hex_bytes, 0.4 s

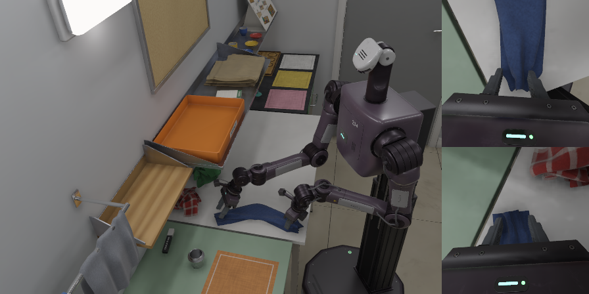R -110 1285 1246, -50 86 -11, -22 0 98, 47. L 195 1288 1158, -20 96 18, 68 0 73, 46. Base. Camera 1324, -5 59 80, 100 8 0

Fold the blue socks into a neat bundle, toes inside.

83D7FF6C080683180193482C80F6E980086B7FE952800800800
